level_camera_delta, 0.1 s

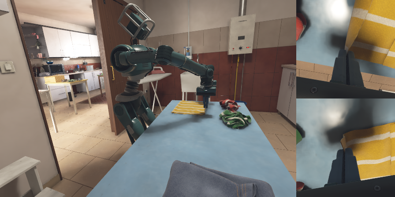R 344 311 893, 0 100 0, -92 0 40, 2. L 447 308 1112, 2 100 1, -92 1 40, 2. Base. Camera 1172, -2 25 97, 100 8 0

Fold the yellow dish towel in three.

R485482508499500497498 L483482507499500497498 B500500500
